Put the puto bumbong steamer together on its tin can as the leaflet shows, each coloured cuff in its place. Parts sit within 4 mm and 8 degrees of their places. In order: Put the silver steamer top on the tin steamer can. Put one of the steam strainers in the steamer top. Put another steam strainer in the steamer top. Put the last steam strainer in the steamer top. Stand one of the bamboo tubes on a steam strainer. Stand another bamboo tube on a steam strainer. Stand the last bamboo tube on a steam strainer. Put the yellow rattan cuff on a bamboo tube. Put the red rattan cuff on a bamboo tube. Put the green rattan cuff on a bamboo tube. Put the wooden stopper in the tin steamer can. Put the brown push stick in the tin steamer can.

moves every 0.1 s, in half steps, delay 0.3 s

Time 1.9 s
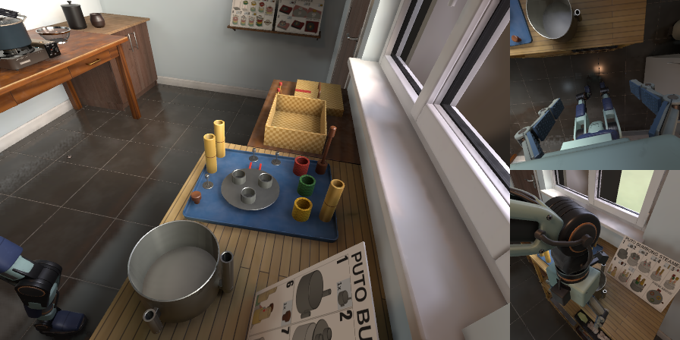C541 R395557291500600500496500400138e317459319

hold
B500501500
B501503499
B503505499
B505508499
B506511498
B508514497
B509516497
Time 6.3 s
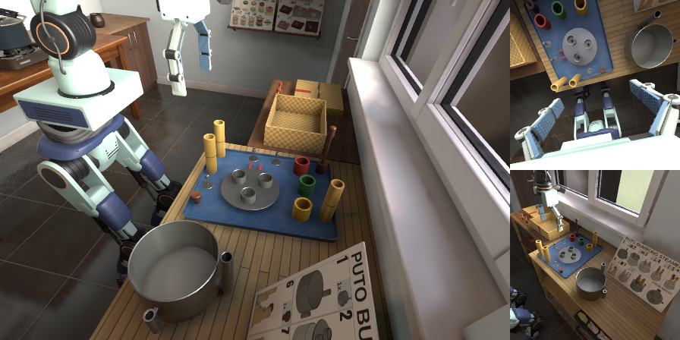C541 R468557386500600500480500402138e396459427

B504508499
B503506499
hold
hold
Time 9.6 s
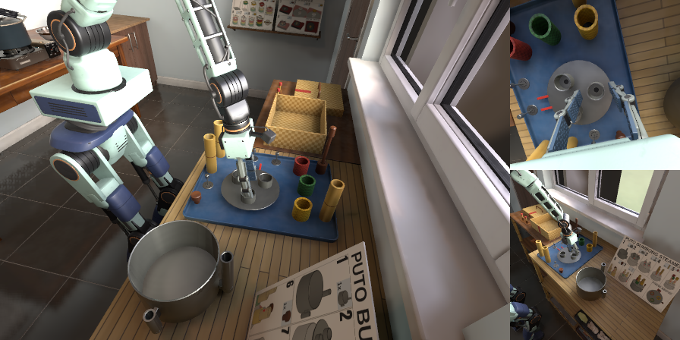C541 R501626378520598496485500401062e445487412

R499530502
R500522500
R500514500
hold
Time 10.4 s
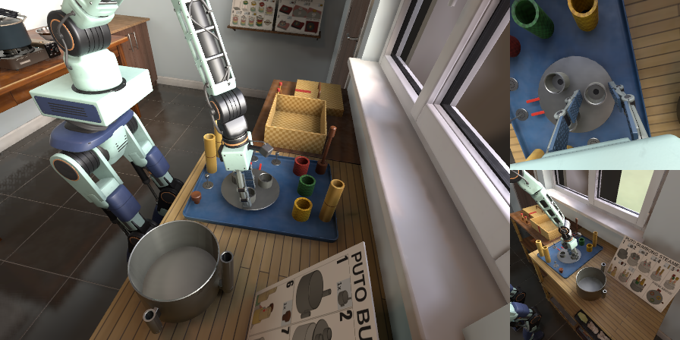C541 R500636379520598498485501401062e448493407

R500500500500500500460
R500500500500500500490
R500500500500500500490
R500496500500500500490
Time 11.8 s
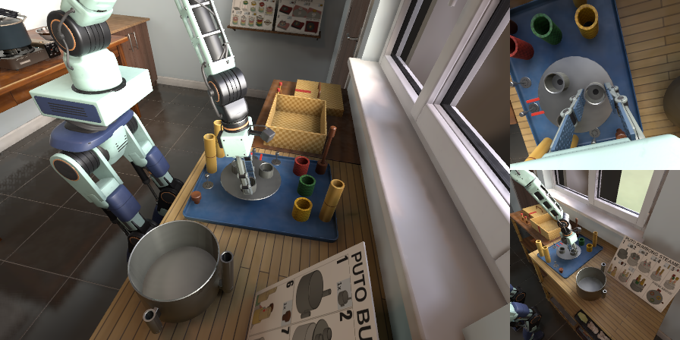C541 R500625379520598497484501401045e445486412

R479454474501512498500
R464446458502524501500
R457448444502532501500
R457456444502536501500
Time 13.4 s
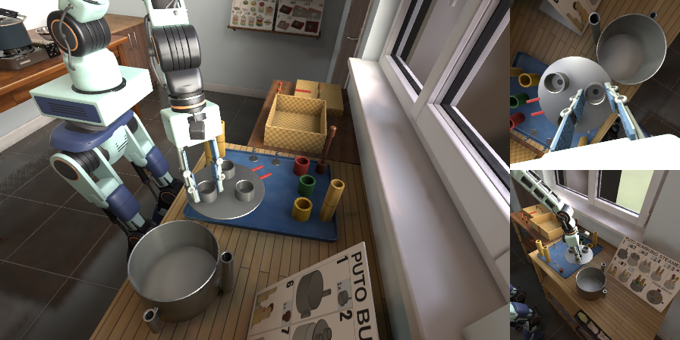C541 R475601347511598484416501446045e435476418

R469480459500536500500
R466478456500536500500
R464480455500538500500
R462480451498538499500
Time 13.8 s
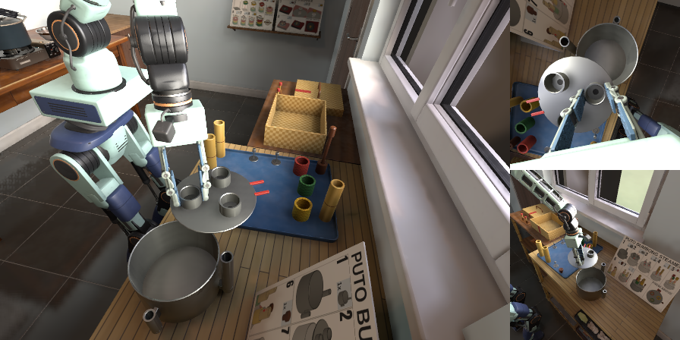C541 R468597339506598481404501472045e437477419

R459482448498536499500
R456484446498534499500
R457492447500530500500
R469512461500522500500
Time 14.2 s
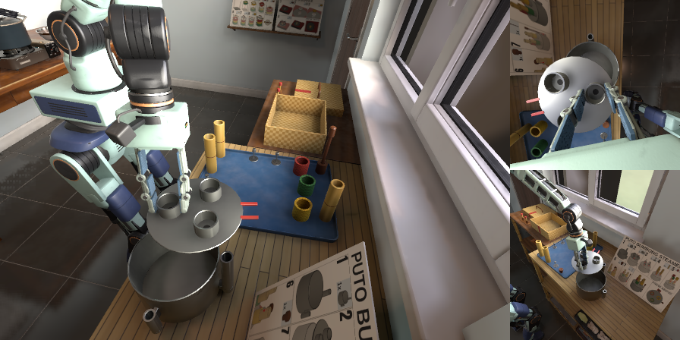C541 R460593329500598480400500500045e439480416

R483528477498512499500
R493534492
R497532500
R502522501
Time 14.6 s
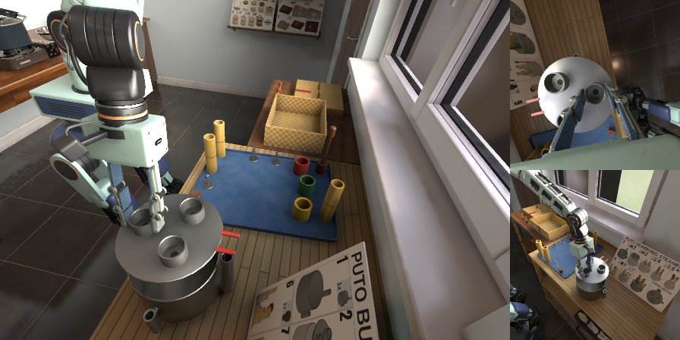C541 R452594319496598481402500520045e441484410

hold
hold
R499498502
hold
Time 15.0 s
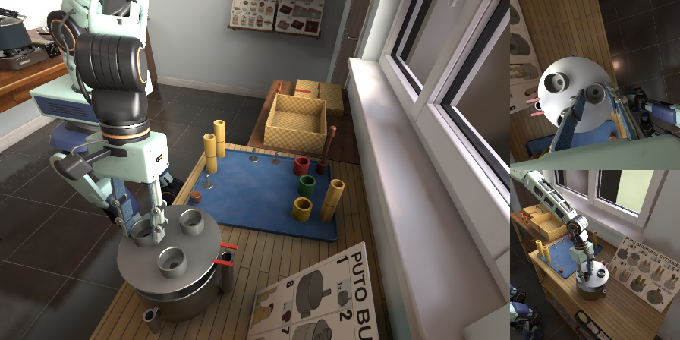C541 R452599319496598480402500521045e443487407

hold
R500498500
hold
R500500500
R499508502
R498516503501500498500
R498522503
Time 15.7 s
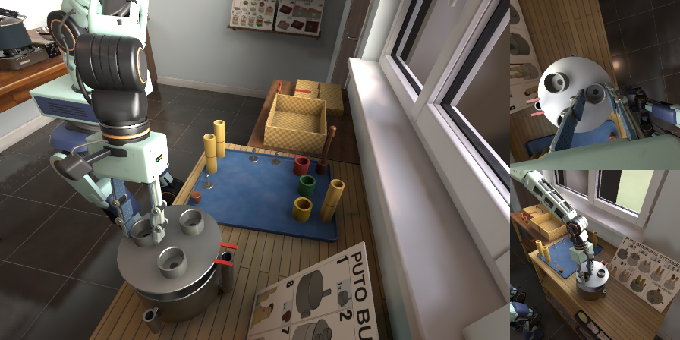C541 R452599319496598480402500521045e443487407

R499526502
R500528500
R501526498
R500522500
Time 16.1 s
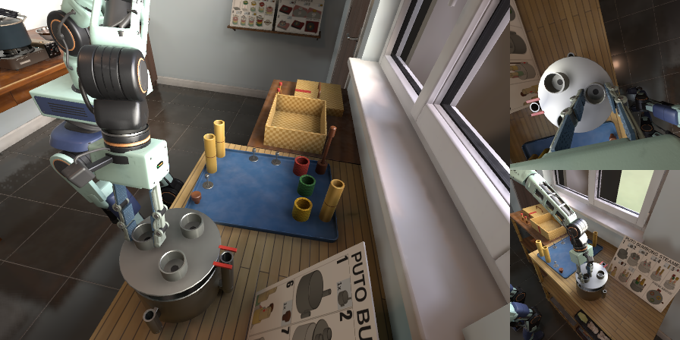C541 R451604319496598481402500521045e444488406

R500518500
R500516500
R500516500
R501510498
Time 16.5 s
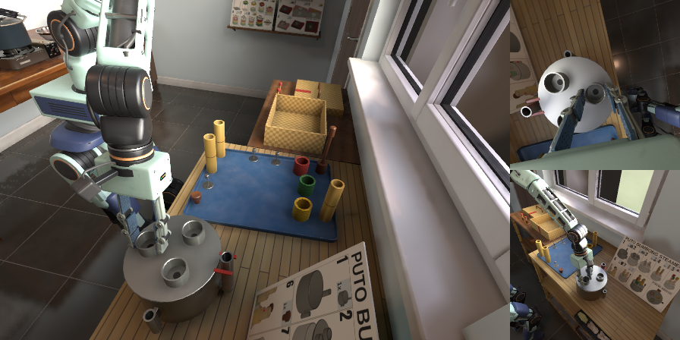C541 R451609319496598481402500521045e445490404

hold
hold
R500502500500500500512
hold
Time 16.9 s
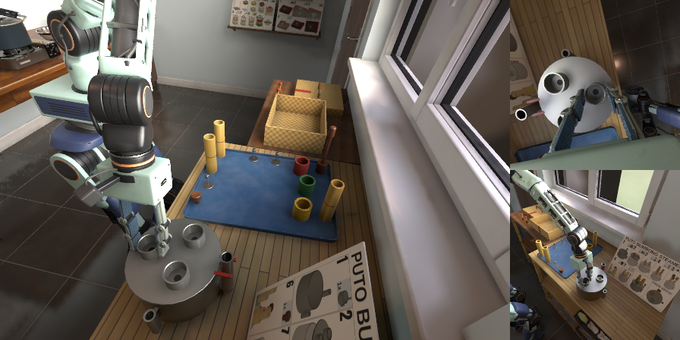C541 R451612319497598481402501521045e445492403

hold
hold
R500486503
R502458507500498500500e495482524
R505440526500490500500e485464539
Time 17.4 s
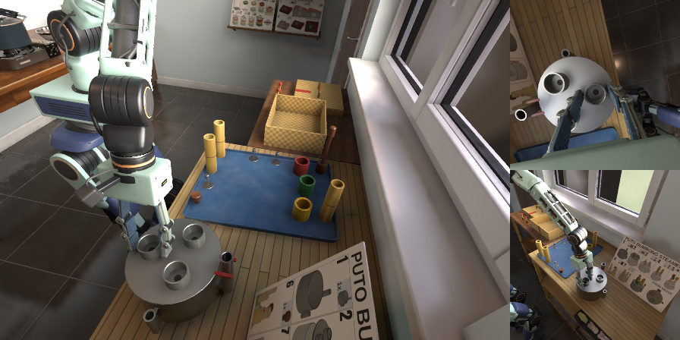C541 R451612319497598481402501521057e446492402

R510436553503480500500
R514450571504472501500
R516474575506466502500
R517494573506464502500
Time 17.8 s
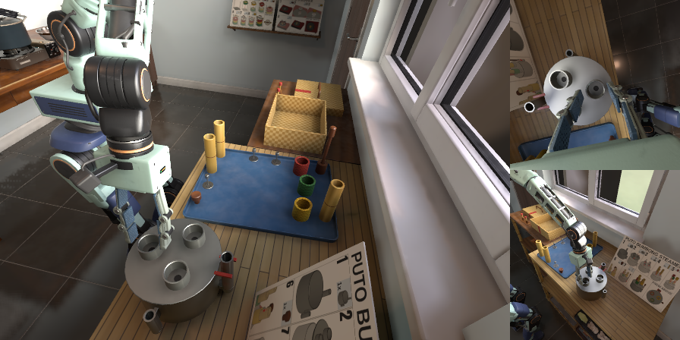C541 R452605321497598481402501518057e444487407

R515504567506462502500
R513508565506462502476
R514512561506462502500
R513514558506462502500
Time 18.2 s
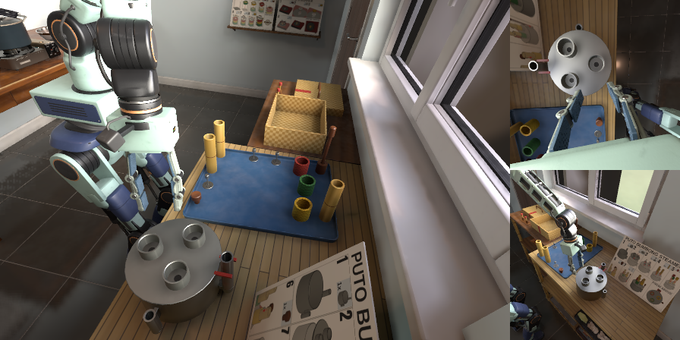C541 R455598337501599484400500494057e436477417

R512518557506462502500
R512518557506464502500
R512518557506464502500
R513518558506462502500
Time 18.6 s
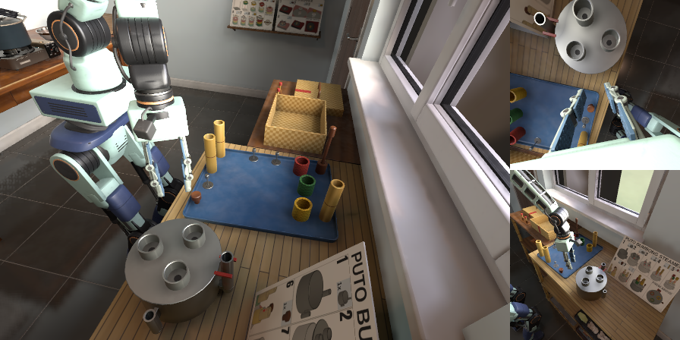C541 R458600350504599488406500465038e432473420

R511520558505462504500
R512520560505464504500
R513522563505464504500
R514524564505462504500
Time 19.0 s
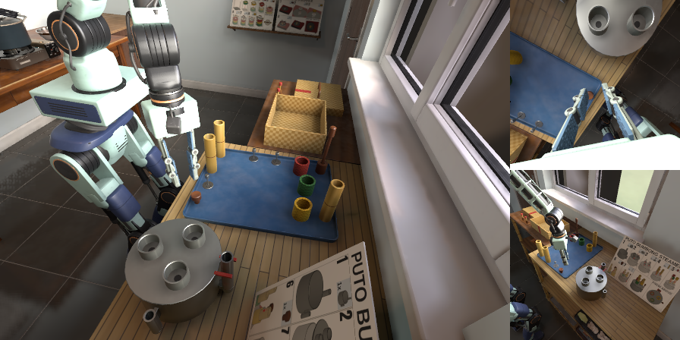C541 R461605363505600493420500440033e429471421

R513526568505462504500e512504517
R515530572502464504500e515506519
R516536581502466504500e518508519
R513540568503474502500
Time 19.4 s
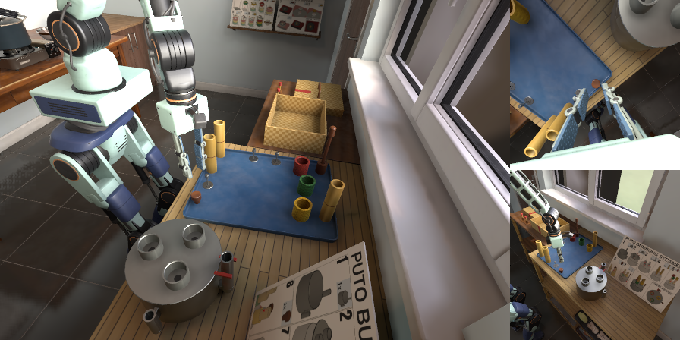C541 R464609376503600498440500420033e430471423

R508538542502486501500
R504538521502492501500
R501536508
R502530501
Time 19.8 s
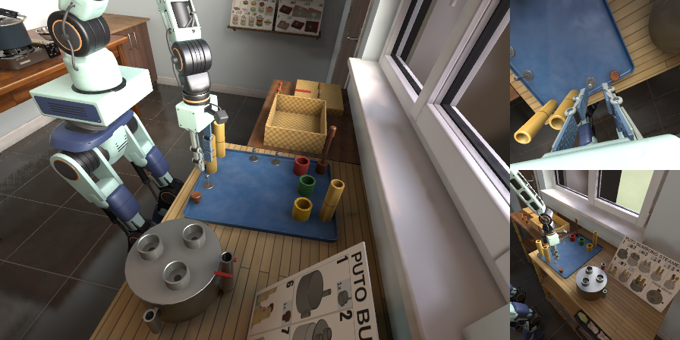C541 R467617392501600500461500408033e434473427

R500514500
R500504500
hold
hold
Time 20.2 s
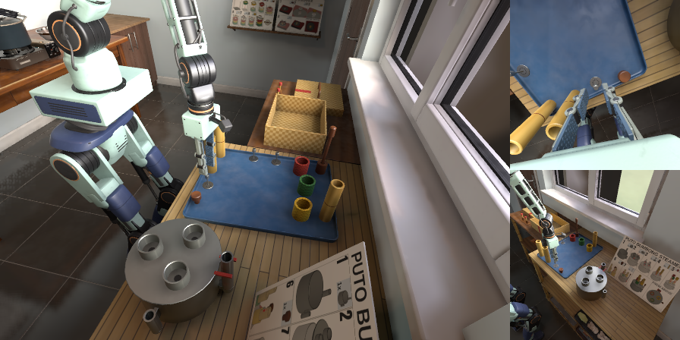C541 R468625395500600500464500407033e439477425

hold
R498518499498502499500
R497534498
R497540498
R500534500
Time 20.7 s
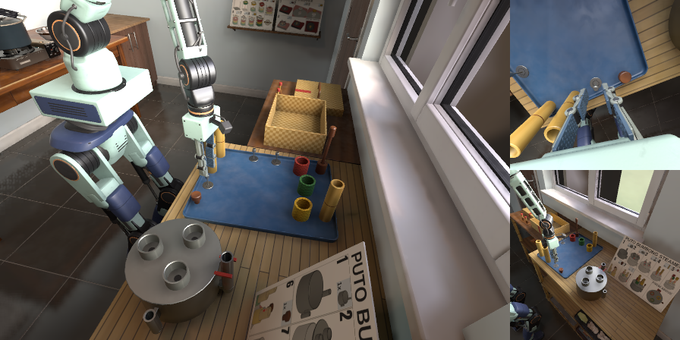C541 R468625395500600500464500407033e439478424

R500520500
hold
R500500500
R499500502500500500467
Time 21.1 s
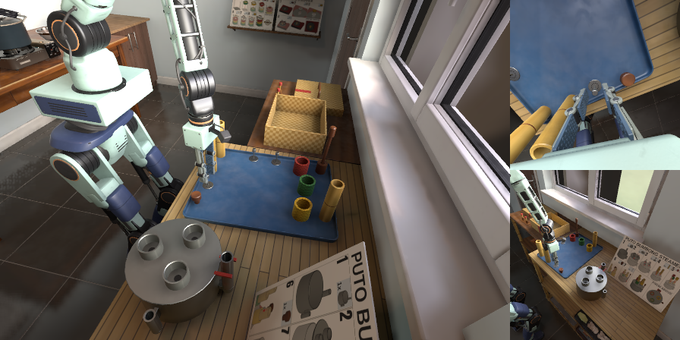C541 R467633394501600500463500407033e444482420

hold
R500500500
hold
hold
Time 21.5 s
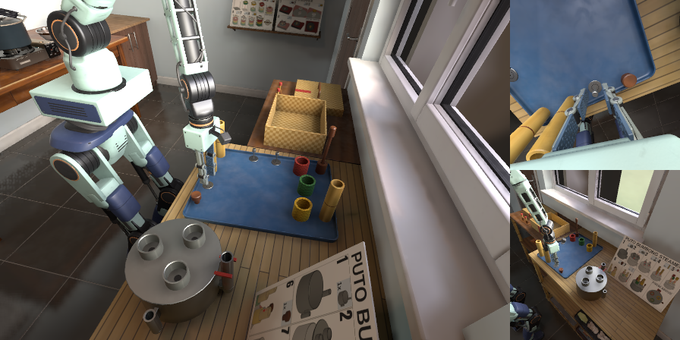C541 R467633394501600499463500407031e444483420

hold
R500496500
R500484500
R500468500
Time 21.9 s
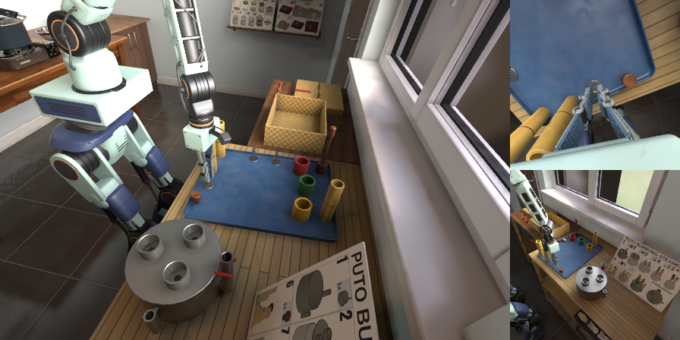C541 R467633394501600499463500407011e444483420

R500460500
R500462500
R500476500
hold
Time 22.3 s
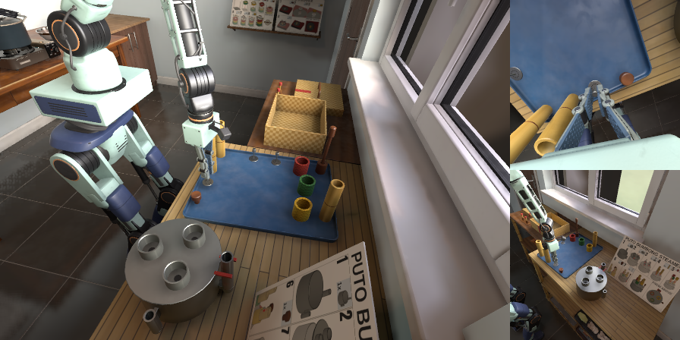C541 R468629394501600499463500407011e442480422

hold
hold
R501478483500502500500
R500456464500504500500
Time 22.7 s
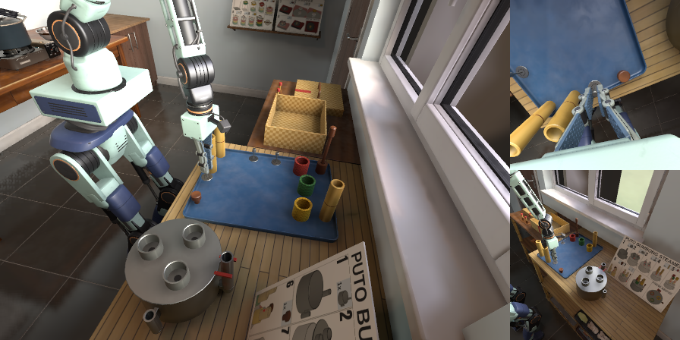C541 R467625394501600500463500407011e439477424

R501444440500508500500
R501444420500512500500
R502444406500516500500
R500450404500518500500e497502480
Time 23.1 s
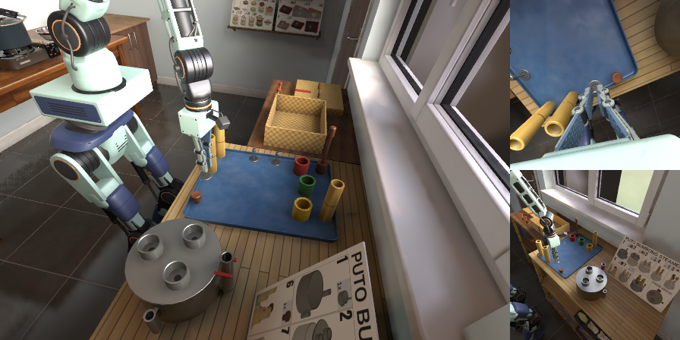C541 R467618389501600500461500408011e436475424

R500454402500520500500
R501456400499522502500
R500458402499524502500
R502458401498524499500
